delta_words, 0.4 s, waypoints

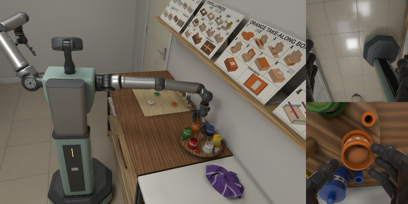R 456 998 1199, -1 100 1, -33 -2 94, 57, tips 0 -38 145, 23 29 147, 0 36 147, -23 25 147. L -923 784 1586, 0 100 0, 99 0 15, 126, tips 0 76 145, 23 -74 147, 0 -74 147, -23 -74 147. Base. Camera 1104, 7 58 81, 99 -12 0

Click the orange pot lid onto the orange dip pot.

R left 17 up 26 away 38 tipaway 0 open 10t500495500i500511499m500504500r500512500 L left 1 down 1 tipaway 0 B500500500
